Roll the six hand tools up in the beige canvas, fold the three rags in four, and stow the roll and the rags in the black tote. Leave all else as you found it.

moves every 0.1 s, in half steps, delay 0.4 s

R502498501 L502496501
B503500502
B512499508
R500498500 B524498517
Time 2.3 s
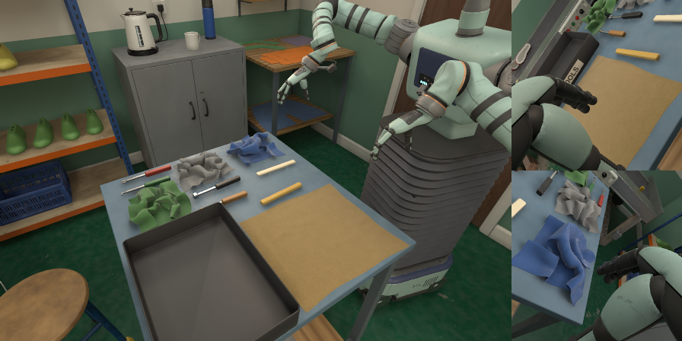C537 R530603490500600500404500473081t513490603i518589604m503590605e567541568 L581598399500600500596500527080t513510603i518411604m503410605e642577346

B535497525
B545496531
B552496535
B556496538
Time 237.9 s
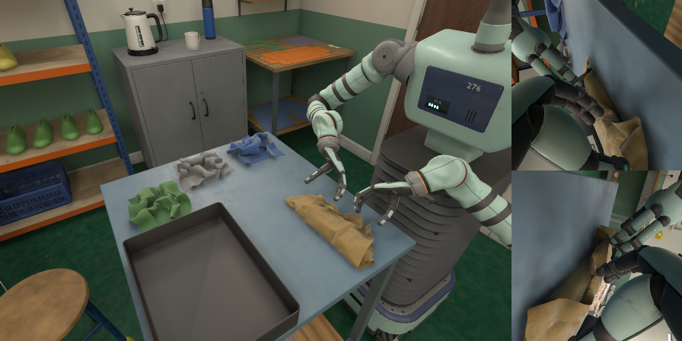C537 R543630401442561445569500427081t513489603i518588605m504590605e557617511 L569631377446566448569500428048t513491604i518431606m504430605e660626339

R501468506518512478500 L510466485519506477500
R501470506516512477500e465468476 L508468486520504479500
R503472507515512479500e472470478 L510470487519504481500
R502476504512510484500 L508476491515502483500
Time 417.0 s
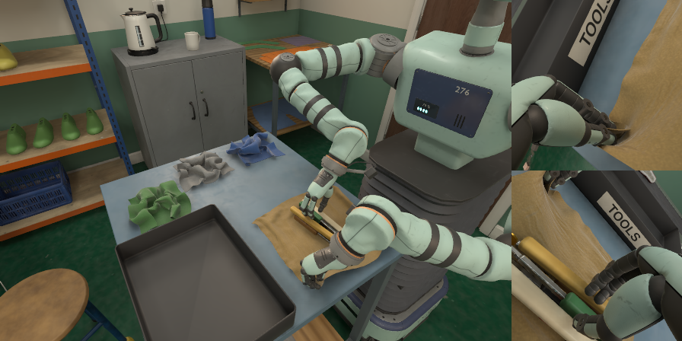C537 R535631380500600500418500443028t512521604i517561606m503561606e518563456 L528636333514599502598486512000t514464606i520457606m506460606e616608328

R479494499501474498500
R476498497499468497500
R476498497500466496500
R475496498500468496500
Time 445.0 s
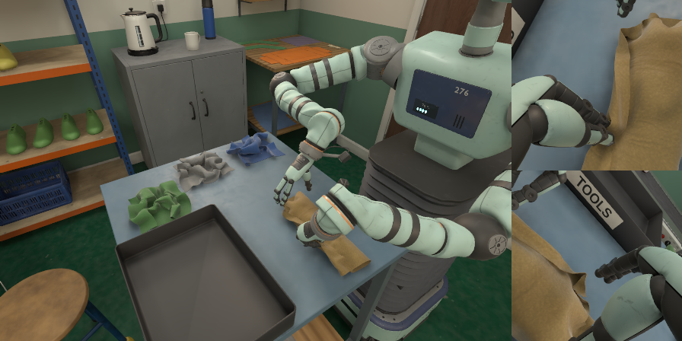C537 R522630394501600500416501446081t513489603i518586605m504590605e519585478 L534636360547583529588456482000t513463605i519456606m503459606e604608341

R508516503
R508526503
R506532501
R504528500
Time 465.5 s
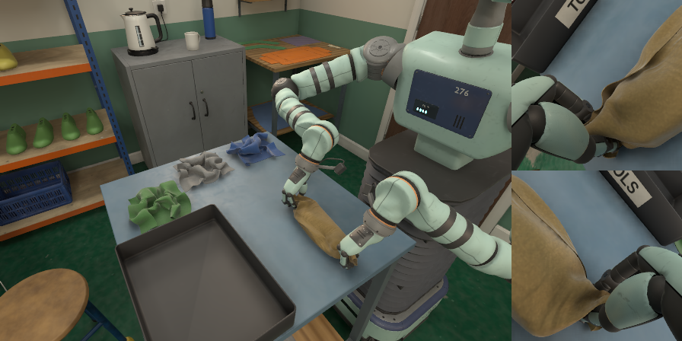C537 R523639394514599508416516448000t512531605i517542605m502541605e521589476 L549639348514599508587484546000t513471605i518458606m504460605e630622334

R495494497512500481500 L497494498512500481500
R495494497512500481500 L497494498512500481500
R496492495512500481500 L497494498512500481500
R496494495512500481500 L495492497512500481500
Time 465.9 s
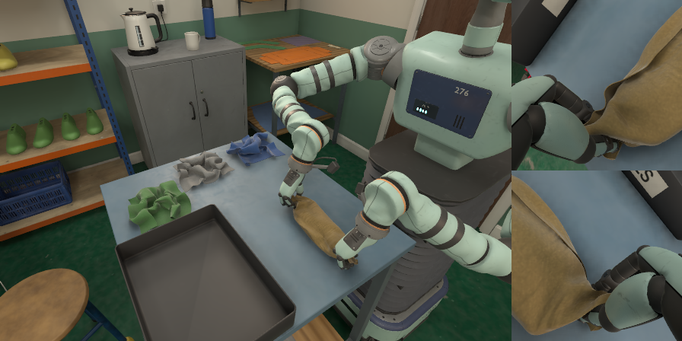C537 R523638394528595517420533450000t511531605i517542605m502541605e519586473 L549638347528594517584467544000t513471605i518458605m504460605e623619334

R495494497512500481500 L495492497512500481500
R495494497512500481500 L497494498512500481500e473468490
R495494497512500481500 L497494498511500483500e476462485
R497494498511500483500 L497494498510500485500
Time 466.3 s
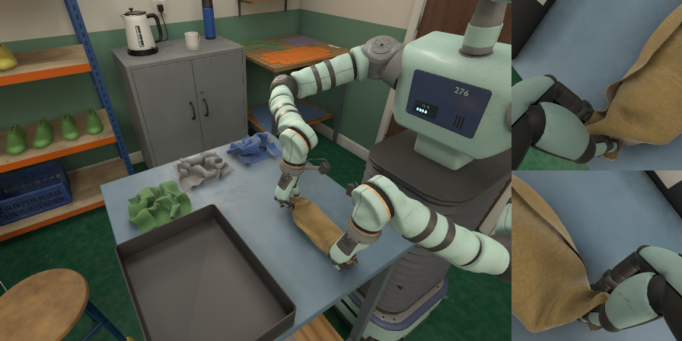C537 R522637393541588526426548454000t511531605i517542605m502541605e519584468 L548637347541587526578451540000t513471605i518458605m504460605e618614333

R498494499508500486500 L498494499508500486500
hold
L502496501501500498500
R502496501
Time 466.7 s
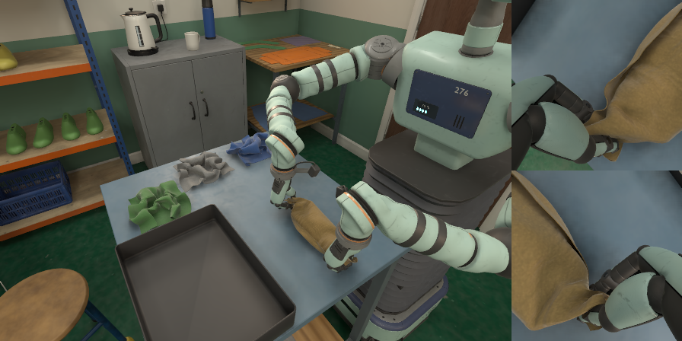C537 R521636392554577534435564460000t511531605i517542605m502541605e520582462 L547636346554577533569436535000t513471605i518458605m504460605e611605330

hold
hold
R500496500504500493500 L502494501505500496500
R500494500507500488500 L502494501509500489500e483478497
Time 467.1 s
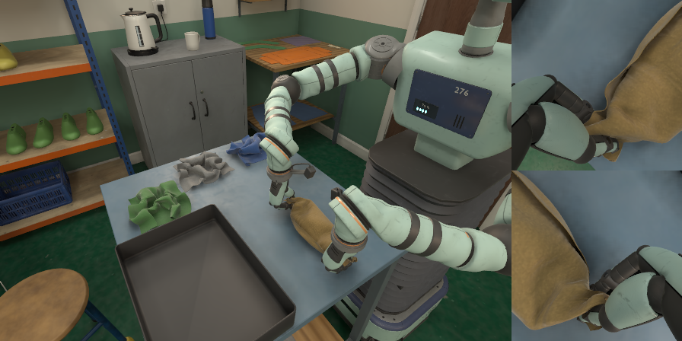C537 R521636392557575535437567461000t511531605i517542605m502541605e520582460 L547636346557574535566433534000t513471605i518458605m504460605e610604330

R500494500510500485500 L500494500510500485500
R500494500511500483500 L501492498510500485500
R500492500511500483500 L503492499511500483500
R500492500511500483500 L502492501511500483500e473466502
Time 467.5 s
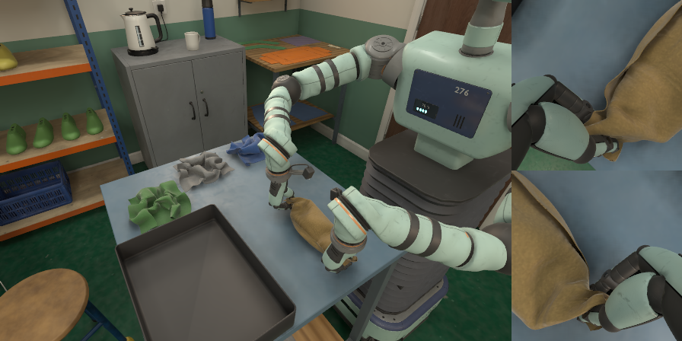C537 R520636392559572537439570462000t511531605i517542605m502541605e520581459 L547636346559572537565431532000t513471605i518458605m504460605e609603330

R500492500510498485500 L502492501511500483500e473462502
R502492501511498483500 L503492499511500483500
R501492503511500483500 L503492499511500483500
R502492501511500483500 L503492502511500483500
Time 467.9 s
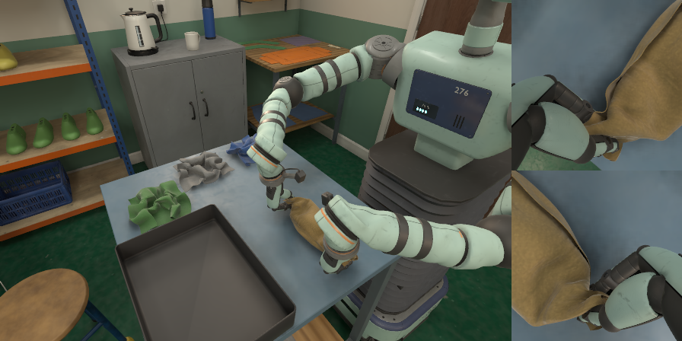C537 R520635392568561542448580468000t511531605i517542605m502541605e521580454 L547635346568560542555421526000t513471605i518458605m504460605e605598330

R502494501511500483500 L502492504510500485500
R502494501510500485500 L503492502510500485500
R502492501508500486500 L503494502510500485500
R503494502507500488500 L506494501507500488500
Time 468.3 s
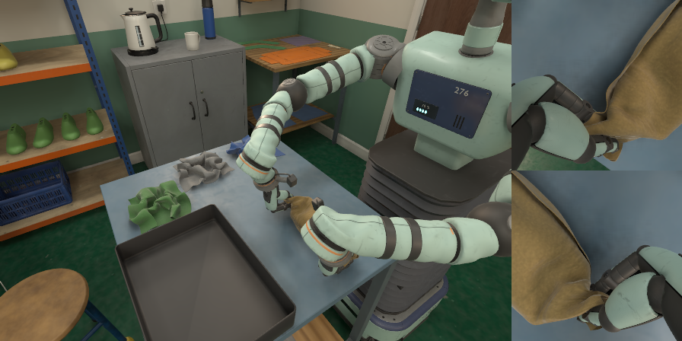C537 R520634392574548547459588475000t511531605i517542605m502541605e523580447 L547634346575547547544412519000t513471605i518458605m504460605e599591331

R503494502504500493500
L505494503
hold
R504496505
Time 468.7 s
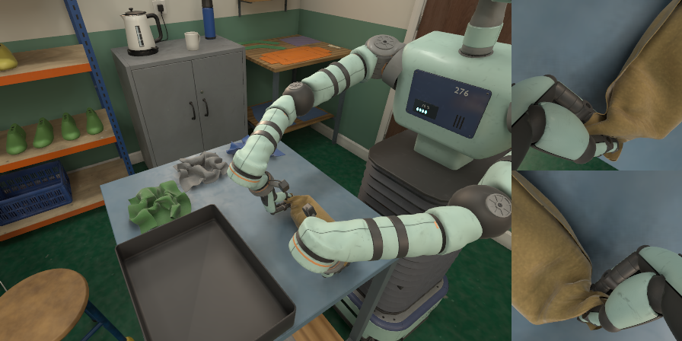C537 R520633391579535550470594481000t511531605i517542605m502541605e527579439 L546633346579534550533406512000t513471605i518458605m504460605e593586337

hold
L506494501
hold
hold
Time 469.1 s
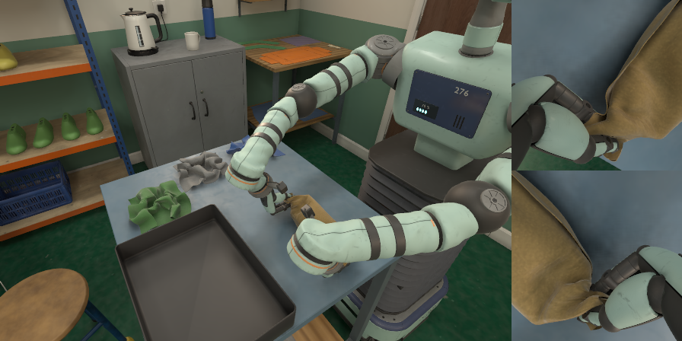C537 R520632391580533550472594483000t511531605i517542605m502541605e528579437 L547633346580533550532406511000t513471605i518458605m504460605e592585338

hold
R505494503 L508494503
R506494506 L510492504501500498500
hold
L507494504
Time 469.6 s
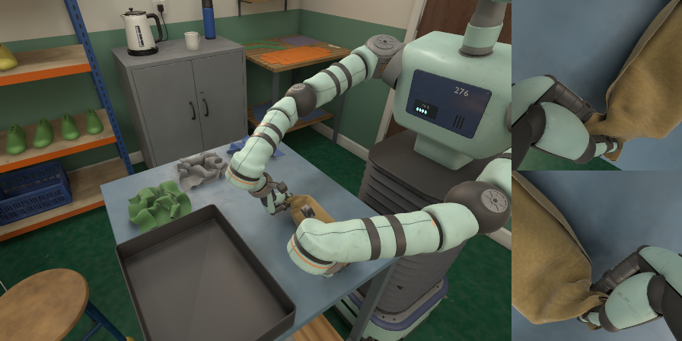C537 R520633391580533550472594483000t511531605i517542605m502541605e528579437 L547633346580533550532406512000t513471605i518458605m504460605e592585338

hold
hold
hold
R505488503502500497500 L507488504
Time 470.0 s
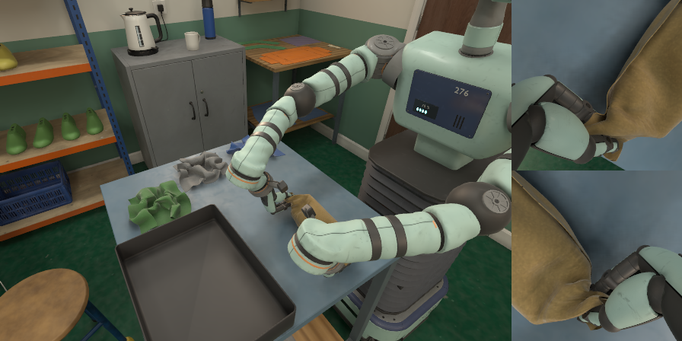C537 R520632392580533550472594483000t511531605i517542605m502541605e527579438 L547632346580532550531406511000t513471605i518458605m504460605e592585338

R507480504 L508480505502500497500
R507476504502500497500 L510476504
R507476507503500495500 L511474505502500497500
R509476508 L513476506502500497500
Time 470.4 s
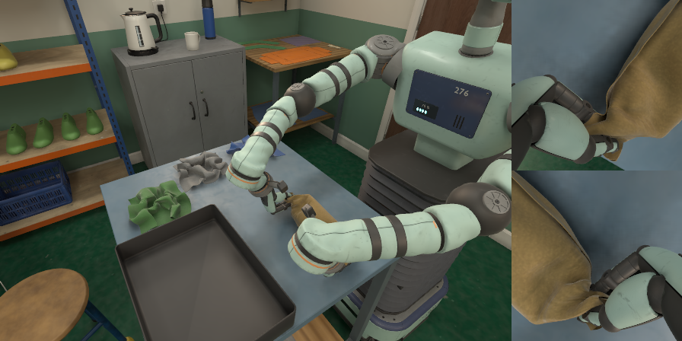C537 R520632392580533550472595483000t511531605i517542605m502541605e527579438 L547632347580532550531406511000t513471605i518458605m504460605e592585337

R512476507501500498500 L513476506502500497500e502482489
R512478507499500497500 L512478507e500480488
R511482509 L510480506
R507488507501500498500 L510486504
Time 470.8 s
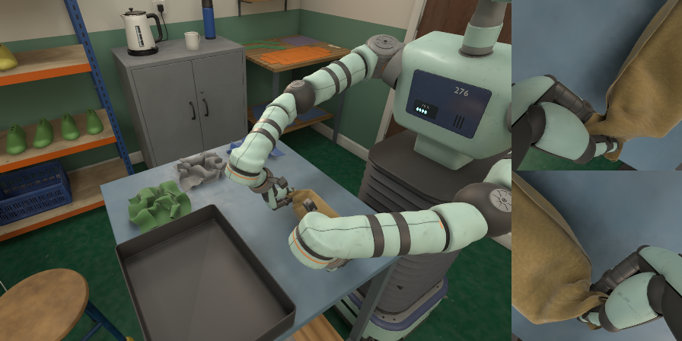C537 R521628392581529551475596485000t511531605i517542605m502541605e527577437 L549628348581529551528405510000t513471605i518458605m504460605e593584335

hold
hold
R503496502
hold
